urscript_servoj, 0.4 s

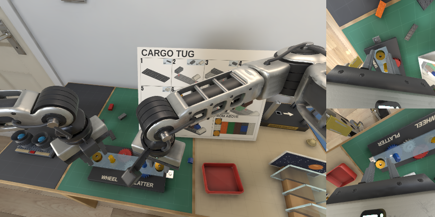R joints 83 17 -100 123 -102 84 -47, 274 -13 861, 0 0 -100, 43 90 0, 34. L joints 84 51 -101 130 -103 81 121, 319 168 861, 0 0 -100, 66 -75 0, 34. Torso joints 391. Base. Camera 119 -8 1263, 67 -7 -74, -10 -100 0
servoj([1.4459, 0.3006, -1.7428, 2.1421, -1.7852, 1.4634, -0.8287]) # right
rq_move(176) # right
servoj([1.4716, 0.8988, -1.7620, 2.2674, -1.7951, 1.4066, 2.1148]) # left
rq_move(177) # left
set_torso([0.391])
set_base([0.000, 0.000, 0.0000])

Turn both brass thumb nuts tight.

servoj([1.4958, 0.2921, -1.7842, 2.1423, -1.7597, 1.4148, -1.5947]) # right
servoj([1.4199, 0.9051, -1.7063, 2.2666, -1.8079, 1.4394, 2.8949]) # left
rq_move(178) # left
set_base([0.000, 0.000, -0.0001])
